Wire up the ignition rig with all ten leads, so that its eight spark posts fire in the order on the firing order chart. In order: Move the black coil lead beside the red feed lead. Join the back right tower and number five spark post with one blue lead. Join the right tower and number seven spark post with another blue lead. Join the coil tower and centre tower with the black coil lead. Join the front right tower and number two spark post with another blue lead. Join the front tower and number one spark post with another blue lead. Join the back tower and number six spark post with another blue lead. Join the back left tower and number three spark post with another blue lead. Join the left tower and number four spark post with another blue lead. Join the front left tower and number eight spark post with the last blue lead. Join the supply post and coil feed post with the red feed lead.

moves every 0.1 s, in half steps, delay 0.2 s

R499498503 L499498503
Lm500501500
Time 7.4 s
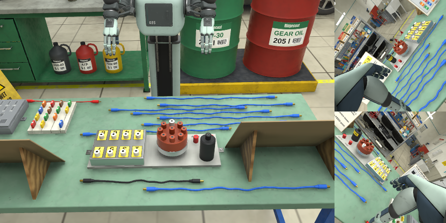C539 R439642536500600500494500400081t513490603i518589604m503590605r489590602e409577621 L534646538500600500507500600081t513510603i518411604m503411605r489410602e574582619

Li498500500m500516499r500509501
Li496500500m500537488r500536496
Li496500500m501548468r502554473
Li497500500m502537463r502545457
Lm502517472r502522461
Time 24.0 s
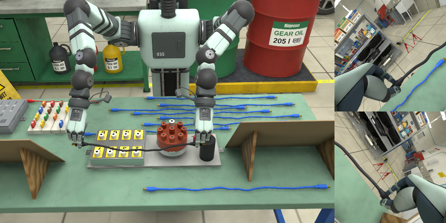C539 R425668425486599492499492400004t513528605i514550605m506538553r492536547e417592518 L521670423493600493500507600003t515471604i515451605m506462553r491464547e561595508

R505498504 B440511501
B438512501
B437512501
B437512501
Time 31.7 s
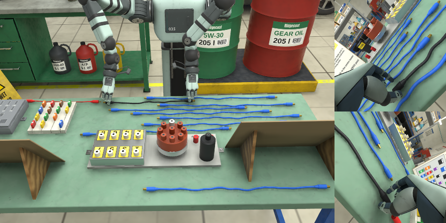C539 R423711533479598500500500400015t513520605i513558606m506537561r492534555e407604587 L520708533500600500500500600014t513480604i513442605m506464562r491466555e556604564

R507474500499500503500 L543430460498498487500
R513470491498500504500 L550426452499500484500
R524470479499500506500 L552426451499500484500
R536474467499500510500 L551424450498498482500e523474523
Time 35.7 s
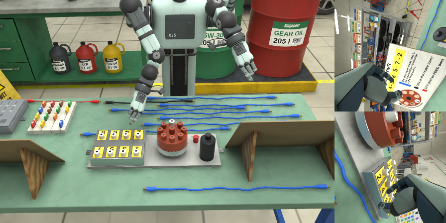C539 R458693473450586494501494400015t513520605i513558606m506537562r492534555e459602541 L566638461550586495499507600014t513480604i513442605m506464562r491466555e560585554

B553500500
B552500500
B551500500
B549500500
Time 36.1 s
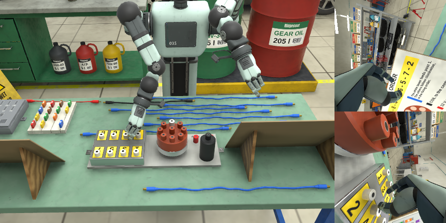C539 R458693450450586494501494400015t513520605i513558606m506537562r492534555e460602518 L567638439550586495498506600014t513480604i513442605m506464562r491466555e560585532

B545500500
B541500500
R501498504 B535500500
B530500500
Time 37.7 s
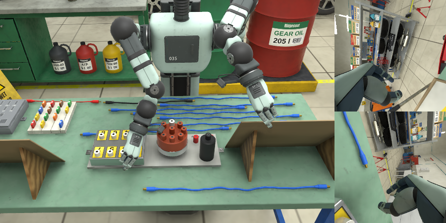C539 R458693419450587494501494400015t513520605i513558606m506537562r492534555e460602487 L567638408550586495498506600014t513480604i513442605m506464562r491466555e560585501

hold
R510494493 L500496500
R522490486 L500490500
R539486476 L501482502
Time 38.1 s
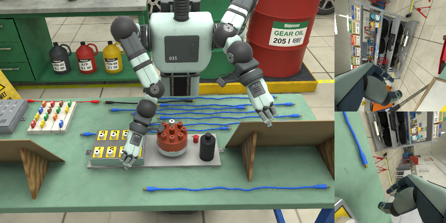C539 R458693419450587494501494400015t513520605i513558606m506537562r492534555e460602487 L567638408550586495498506600014t513480604i513442605m506464562r491466555e560585501

R553488467 L501476502
R565504464 L503482501500502500500
R563524465 L503496501
R553540472498500501500 L501508502
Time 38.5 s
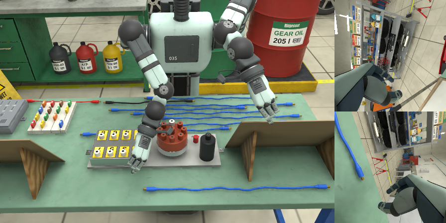C539 R468691413450587494501494400015t513520605i513558606m506537562r492534555e466605486 L567634407551586495499507600014t513480604i513442605m506464562r491466555e559584501

R540546481 L498516501
R523538492 L498514504
R509526499 L498508504
R501512502 L498502504
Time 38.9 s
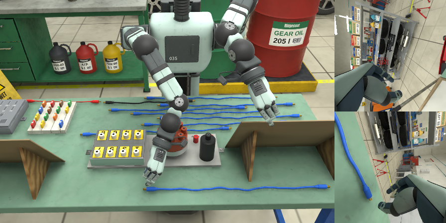C539 R479701407450586494500494400015t513520605i513558606m506537562r492534555e478619483 L567637407550586495499506600014t513480604i513442605m506464562r491466555e560585501

R499502503
hold
hold
hold
hold
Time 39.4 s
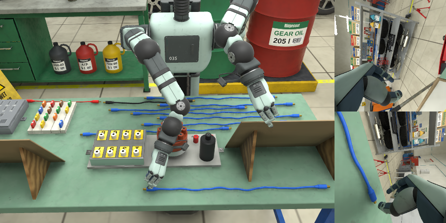C539 R479702407450586494501493400015t513520605i513558606m506537562r492534555e478621483 L567638407550586495499506600014t513480604i513442605m506464562r491466555e560585501

L498498504
hold
L498498504
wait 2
R501510504
R502520503
R505526504499502498500e502534492
R505526504e496536491
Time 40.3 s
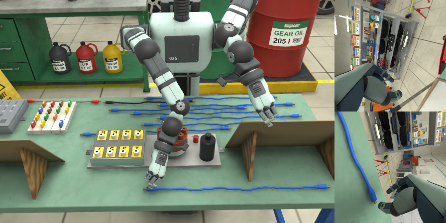C539 R479704407450586494501494400015t513520605i513558606m506537562r492534555e479622483 L567637407550586495499506600014t513480604i513442605m506464562r491466555e560585501

R501524504e494532492
R498518504e502522496
R497512502e506516498
R499508503500500500500e504514499
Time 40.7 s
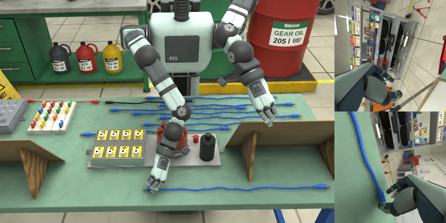C539 R480710407450587494499493400015t513520605i513558606m506537562r492534555e478627481 L567638407550586495499506600014t513480604i513442605m506464562r491466555e560585501

Re501514497
R499502503
hold
hold
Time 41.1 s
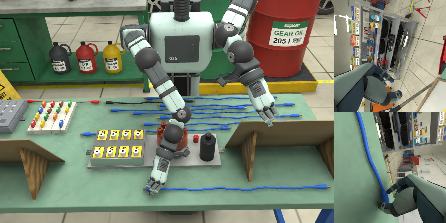C539 R480711407450586494499493400014t512521605i513558606m506537562r492534555e478629481 L567638407550586495499506600014t513480604i513442605m506464562r491466555e560585501

Rt501504500i500495500
Rt501506500i500494500
Ri500493500
Rt502506500i501493500
Rt502506500i501493500
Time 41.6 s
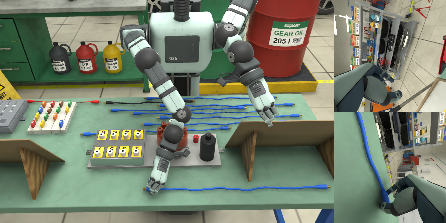C539 R480711407450587495499493400009t511524605i513554606m506537562r492534555e478629481 L567637407550586495499506600014t513480604i513442605m506464562r491466555e560585501

Rt501506500i500498500
Rt502506498i501493497
Rt503514495i503484494m500500498r500500498
Rt504521491i505477490m500500497
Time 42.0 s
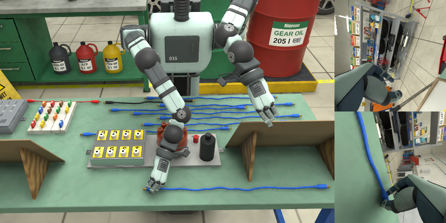C539 R480711407450586495499493400005t511527605i513551607m506537562r492534555e478629481 L567637407550586495499506600014t513480604i513442605m506464562r491466555e560585501

Rt504524490i504477489r500500497
Rm500500497
Rt504520493i504480492r500500498
Rt503513496i502487495m500500497r500500498
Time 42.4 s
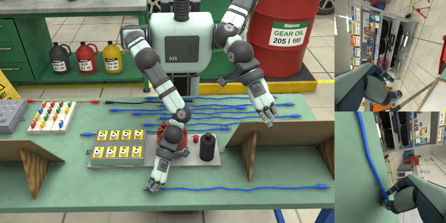C539 R480711407450587495499493400003t511527604i513549605m506537560r492534553e478629481 L567638407550586495499506600014t513480604i513442605m506464562r491466555e560585501

Rt503511497i502489497r500500498
Rt503513496i502488495m500500497r500500498
R497494502r500500498
R494488502t503515495i502485494m500500498r500500498
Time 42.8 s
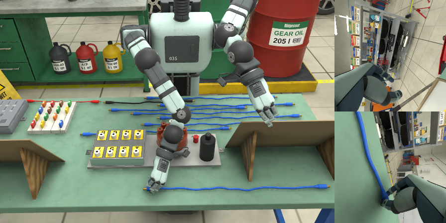C539 R480711407450587494499493400003t511527605i514549606m506537557r492534551e478629481 L567638407550586495499506600014t513480604i513442605m506464562r491466555e560585501

R482478502t502512496i502488496m500500498r500501498
R463474503m500500498 L497500502
R445478503502500499500m500501498 L486504497
R426488501r500501499 L472514487
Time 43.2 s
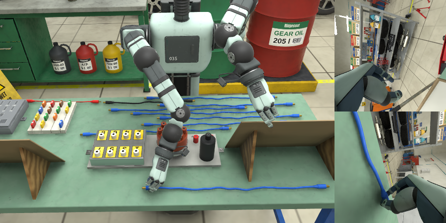C539 R477708407450586494500493400004t512527605i513549606m506537554r492535548e475624481 L567638407550586495499506600014t513480604i513442605m506464562r491466555e560585501

R415496499503500501500 L458528477
R411498499503500501500 L444540470
R411500499 L444554477
R412500501502500499500 L453568495
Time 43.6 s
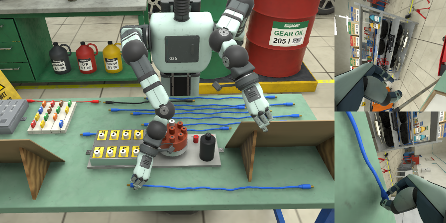C539 R464706407450587495500495400004t512527604i513549606m506538553r492536547e466620481 L562641404550586495499506600014t513480604i513442605m506464562r491466555e555589498

R412498501503500501500 L464578512
R413496503503500501500 L473584520
R415498501503500501500 L478588524
R413498500502500499500 L484592523
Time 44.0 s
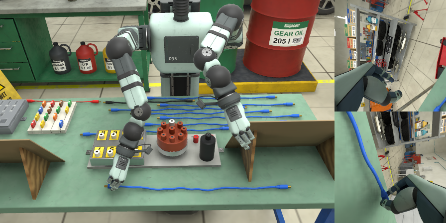C539 R444707407450587497500496400004t512527604i513549606m506538553r492536547e453617481 L551655402551586495499506600014t513480604i513442605m506464562r491466555e548596493

R412498498502500499500 L493592519
R411498499503500501500e447512507 L503594515500498500500
R416498500 L512590511
R422498502502500499500 L516586509
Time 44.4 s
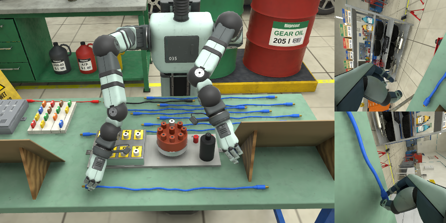C539 R425707407451587498500498400004t512527604i513549606m506538553r492536547e442616483 L547675406551586495500506600014t513480604i513442605m506464562r491466555e548602489

R433498501 L517572508
R453498502 L513550506
R475496502501498502500 L508528504
R492496503 L505510504
